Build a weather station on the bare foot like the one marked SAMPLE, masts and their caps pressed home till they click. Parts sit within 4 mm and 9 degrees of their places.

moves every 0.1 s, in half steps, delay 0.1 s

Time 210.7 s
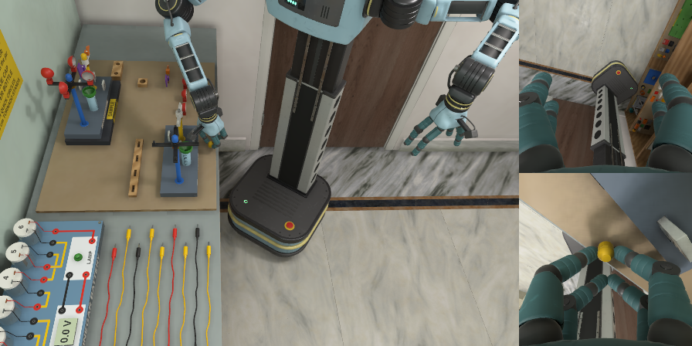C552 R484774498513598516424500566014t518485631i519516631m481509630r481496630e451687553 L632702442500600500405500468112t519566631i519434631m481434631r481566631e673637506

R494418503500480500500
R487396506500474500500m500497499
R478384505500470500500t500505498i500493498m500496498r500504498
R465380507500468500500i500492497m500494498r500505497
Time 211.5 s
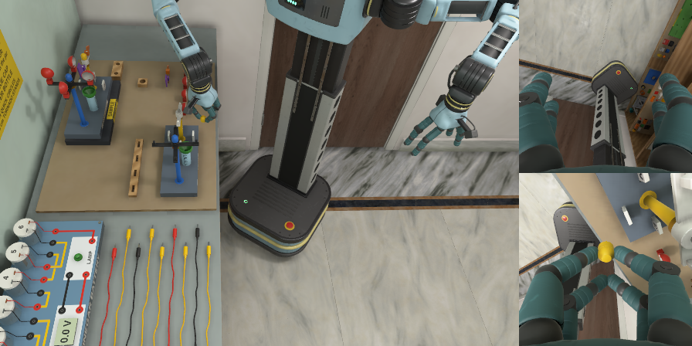C552 R476743499509598518409500542013t518486631i519516631m481508630r481496629e442673557 L632702442500600500405500468112t519566631i519434631m481434631r481566631e673637506

R418422507502472500500t500508497i500487495r500509495
R424440506500476502500
R434460507500480502500
R454488506500486502500
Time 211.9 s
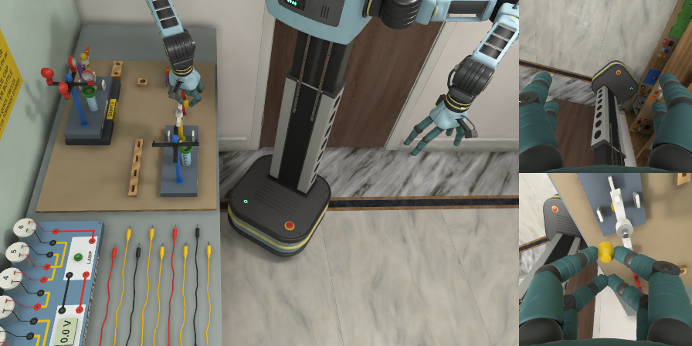C552 R463729500506598520403500526013t518486630i519515630m481508629r481497629e439666562 L632702442500600500405500468112t519566631i519434631m481434631r481566631e673637506

R476510503500490500500t500505498i500491497m500495498r500505498
R490518503t500503499i500495498m500498499r500502499
hold
Rr500502499
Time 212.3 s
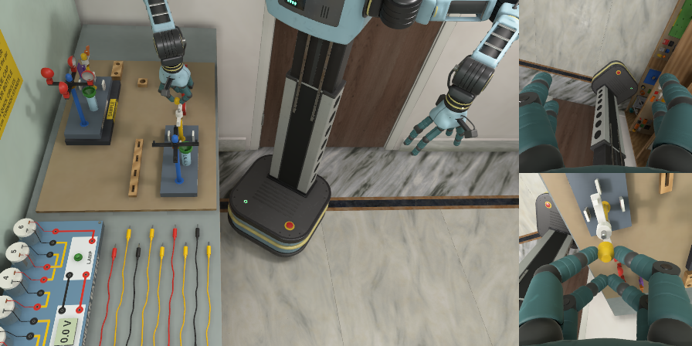C552 R457729500504598520402500519013t518486630i519516631m481509630r481496629e438665563 L632702442500600500405500468112t519566631i519434631m481434631r481566631e673637506

hold
hold
R503510504500500502500
R505522503502500502500
R506528503
